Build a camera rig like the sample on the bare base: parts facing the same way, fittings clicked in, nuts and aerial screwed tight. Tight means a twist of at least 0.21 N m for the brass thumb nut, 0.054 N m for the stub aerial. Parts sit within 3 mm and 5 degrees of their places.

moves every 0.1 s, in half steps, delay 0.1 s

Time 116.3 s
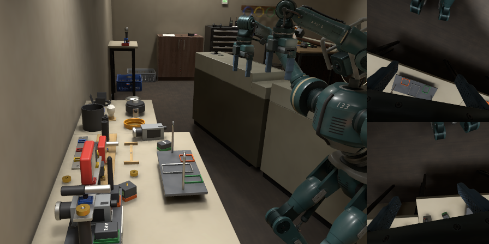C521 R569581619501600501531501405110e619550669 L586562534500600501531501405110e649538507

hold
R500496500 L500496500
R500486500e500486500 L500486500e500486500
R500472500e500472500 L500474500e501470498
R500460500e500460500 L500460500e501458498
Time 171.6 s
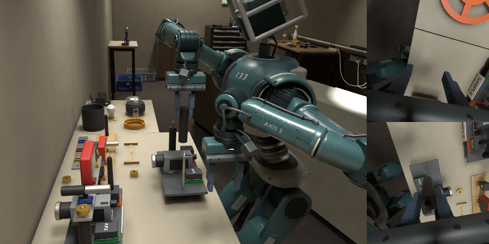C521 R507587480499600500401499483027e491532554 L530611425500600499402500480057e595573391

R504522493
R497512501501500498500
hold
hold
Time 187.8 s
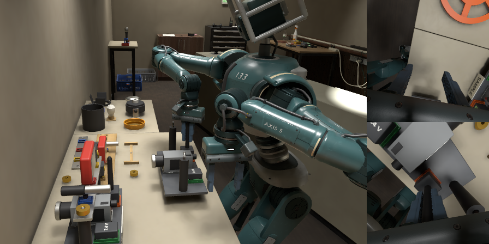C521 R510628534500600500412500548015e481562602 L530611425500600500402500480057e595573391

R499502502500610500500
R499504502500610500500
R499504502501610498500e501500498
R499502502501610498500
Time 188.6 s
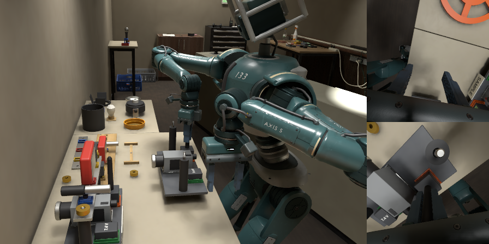C521 R510628534499600500549500587015e480563602 L530611425500600500402500480057e595573391

R499502502500564500507
R500502500498526499500
hold
hold
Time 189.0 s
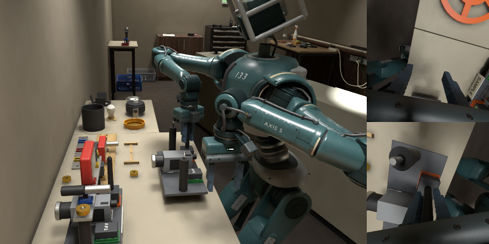C521 R510628534499600500579500562022e481563602 L530611425500600500402500480057e595573391

hold
R500500500500452500500
R500500500502406501500
R500500500502386501500e499496497
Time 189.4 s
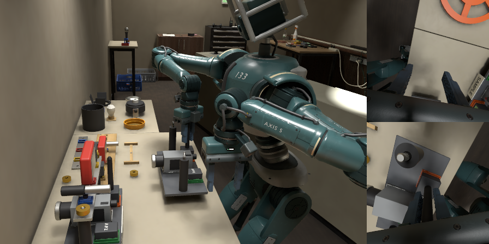C521 R510628534500600500555500583022e481563602 L530610425500600499402500480057e595573391

R500500500500384500500
R500500500500384500500
R500500500499384502500e501496498
R498500499499384502500
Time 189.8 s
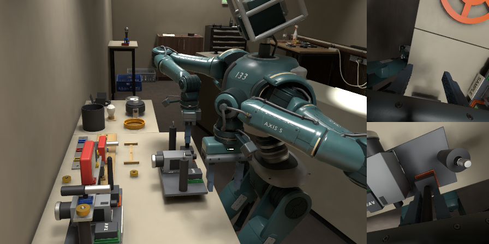C521 R510628534500600500475500597022e481563602 L530610425500600499402500480057e595573391

R500500500500384500500
R500500500500386500500
R500500500499384502500e501494498
R500500500499384502500
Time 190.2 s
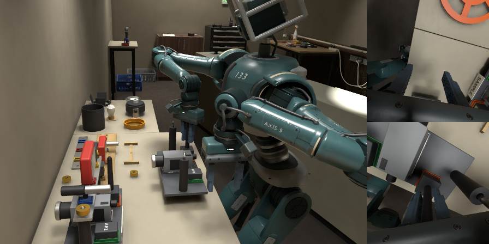C521 R510628534500600500412500547022e481562602 L530610425500600499402500480057e595573391

R500500500500384500500
R500502500500384500500
R500500500500384500500e501496498
R500500500499384502500
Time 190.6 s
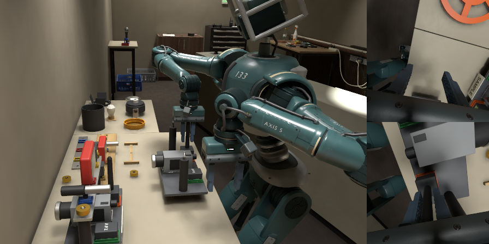C521 R510628534500600500406500465022e481562602 L530610425500600500402500480057e595573391

R500500500499384502500
R500500500502384501500
R500500500502386501500
R500500500500386500500e501492503
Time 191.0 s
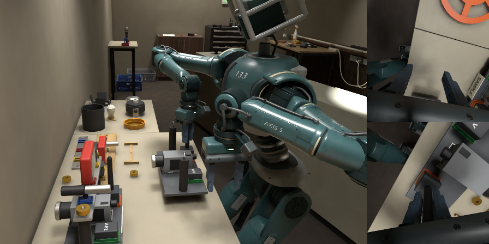C521 R510628534500600501462500407022e480562602 L530611425500600500402500480057e595573391

R500500500500384500500
R500500500499384502500
R500500500499384502500
R499500502500384500500
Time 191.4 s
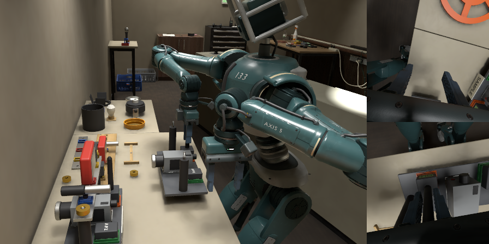C521 R510628534499600500544500410022e481562602 L530610425500600499402500480057e595573391

R500500500502384501500e499494496
R500500500502384501500
R500500500499384502500
R500500500500386500500
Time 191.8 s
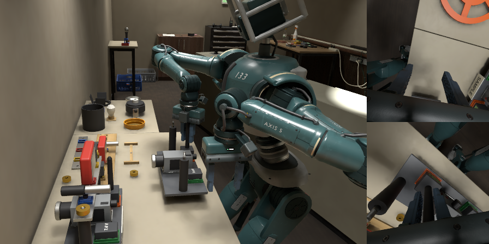C521 R510628534500600501593501463022e481561602 L530611425500600500402500480057e595573391

R500500500500392500500e501494498
R500500500500430500500
hold
R500500500500496500500
